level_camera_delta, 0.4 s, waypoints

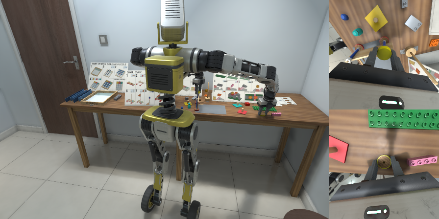R 690 626 1186, -1 98 21, 100 0 6, 37. L 257 532 1403, 0 100 0, 67 0 75, 37. Base. Camera 643, -1 44 90, 100 3 0

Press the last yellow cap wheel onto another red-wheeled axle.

R500463499494500499463 L500506500500500500490 B500500500
